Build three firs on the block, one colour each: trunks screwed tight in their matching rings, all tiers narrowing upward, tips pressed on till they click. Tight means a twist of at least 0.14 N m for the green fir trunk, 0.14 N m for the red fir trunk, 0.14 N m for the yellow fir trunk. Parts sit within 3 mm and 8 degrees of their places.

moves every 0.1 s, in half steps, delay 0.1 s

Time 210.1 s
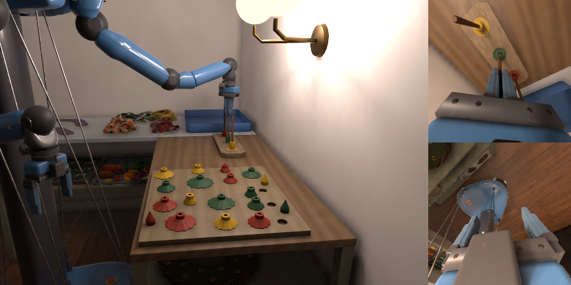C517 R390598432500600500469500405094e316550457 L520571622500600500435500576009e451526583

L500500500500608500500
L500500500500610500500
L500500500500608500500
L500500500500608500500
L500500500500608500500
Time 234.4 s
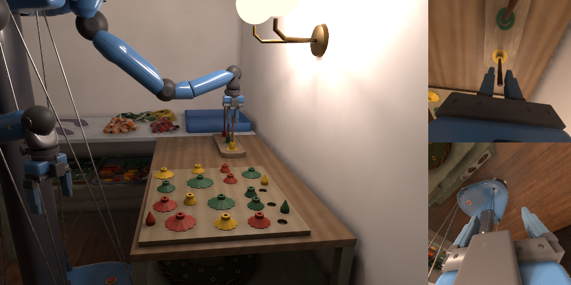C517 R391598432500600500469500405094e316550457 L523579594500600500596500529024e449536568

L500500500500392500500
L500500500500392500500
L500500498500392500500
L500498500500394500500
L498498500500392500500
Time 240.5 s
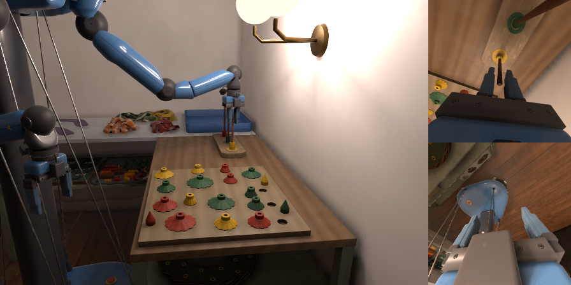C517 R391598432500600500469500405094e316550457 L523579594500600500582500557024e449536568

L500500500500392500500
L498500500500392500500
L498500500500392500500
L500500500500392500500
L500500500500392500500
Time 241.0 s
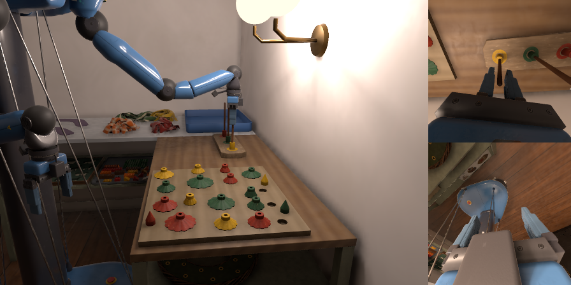C517 R391598432500600500469500405094e316550457 L523579594500600500494500600024e449536568

L500498500500392500500
L500498500500392500500
L500498500500394500500
L500500500500394500500
L500500500500392500500
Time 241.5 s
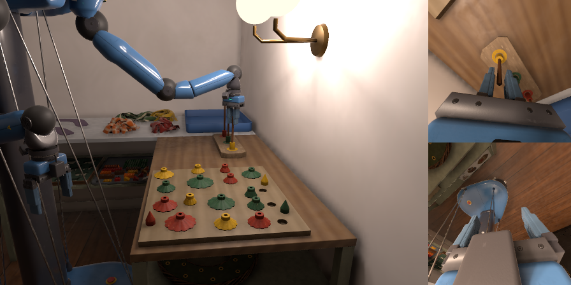C517 R391598432500600500469500405094e316550457 L523579594500600500411500546024e449535568

L500500500500392500500
L500500500500392500500
L500500500502392500500
L500498500502392500500
L498498500500392498500
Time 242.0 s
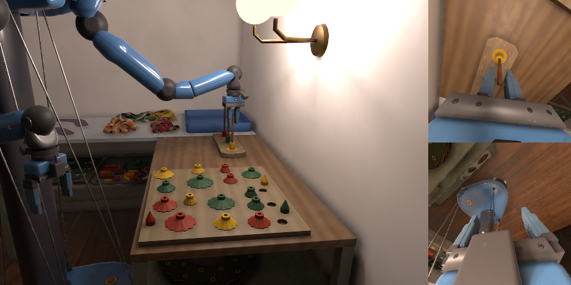C517 R391598432500600500469500405094e316550457 L523579594500600500415500448024e449535568

L498500500500392498500
L500500500500400500476
L500498500500434500500
L500498500500472500500
hold
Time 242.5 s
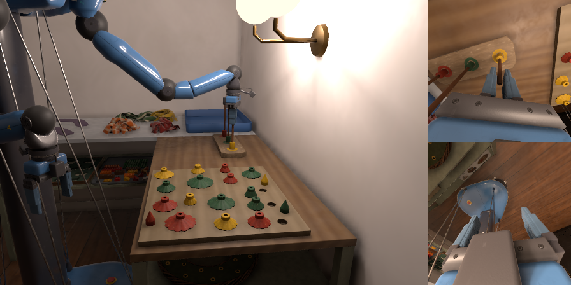C517 R391598432500600500469500405094e316550457 L523578594500600500470500404009e449536568

hold
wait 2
L500500500500546500500
L500500500500592500500
L500500500500608500500
L500500498500608500500
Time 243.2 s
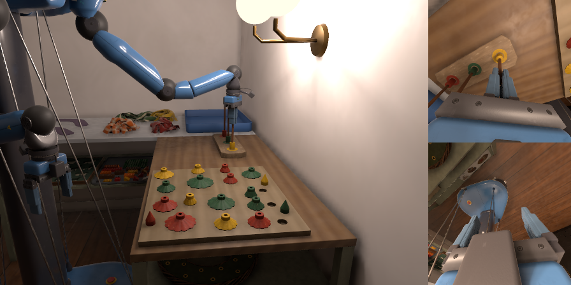C517 R391598432500600500469500405094e316550457 L523578594500600500432500426009e449536568

L500500498500608500500
L500500498500610500500
L500500498500610500500
L498500498500608500500
L498500498500608500500
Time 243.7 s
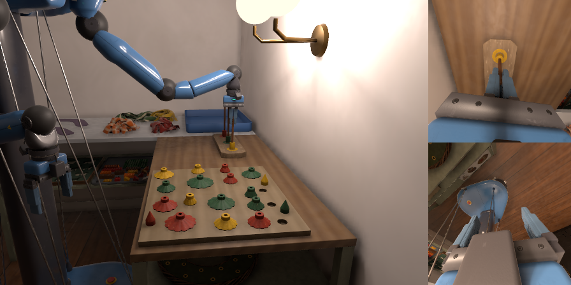C517 R391598432500600500469500405094e316550457 L523579594500600500402500521009e449536568

L498500498500608500500
L498500498500608500500
L498500498500610500500
L498500500500610500500
L498500500500608500500
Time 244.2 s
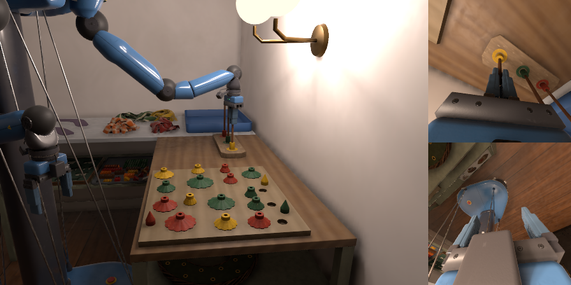C517 R391598432500600500469500405094e316550457 L523579594500600500468500595009e449536568

L498500500500608500500
L498500500500610500500
L498500500500608500500
L498500500500608500500
L498500500500610500500
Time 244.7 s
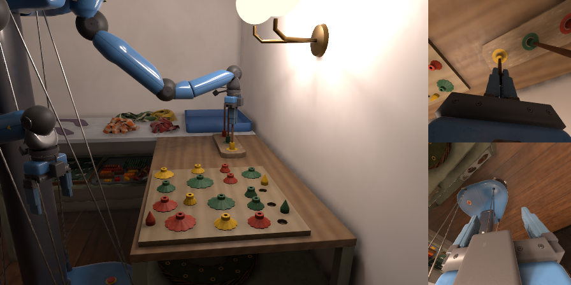C517 R391598432500600500469500405094e316550457 L523579594500600500565500576009e449536568

L500500500500610500500
L500500500500608500500
L500498500500608500500
L500498500500610500500
L500498500500602500500
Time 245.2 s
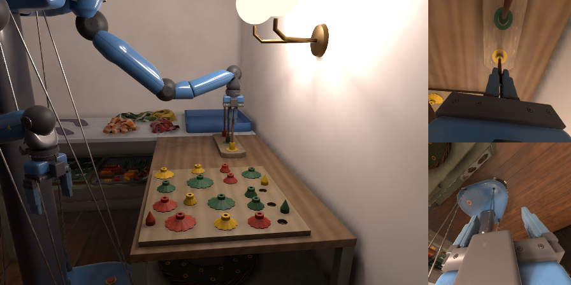C517 R391598432500600500469500405094e316551457 L523579594500600500598500483009e449536568

L500498500500562500500
L500500500500522500500
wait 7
L500500500500500500515
hold
hold
